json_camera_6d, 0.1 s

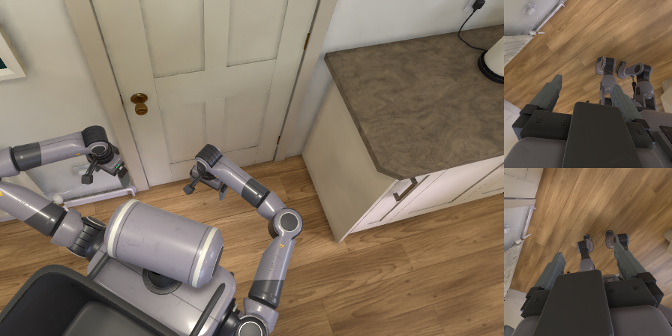R -142 67 1339, -9 46 88, 87 46 -15, 94. L -440 20 1271, -9 46 88, 87 46 -15, 94. Camera 2166, 9 -46 -88
{"right": {"position": [-0.142, 0.067, 1.339], "rotation": [0.477, -0.756, 0.448, 0.874, 0.461, -0.152], "gripper": 0.094}, "left": {"position": [-0.440, 0.020, 1.271], "rotation": [0.477, -0.756, 0.448, 0.874, 0.461, -0.151], "gripper": 0.094}}

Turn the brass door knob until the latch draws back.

{"right": {"position": [-0.143, 0.067, 1.339], "rotation": [0.477, -0.756, 0.448, 0.874, 0.461, -0.152], "gripper": 0.094}, "left": {"position": [-0.437, 0.016, 1.271], "rotation": [0.423, -0.790, 0.443, 0.904, 0.398, -0.155], "gripper": 0.094}}
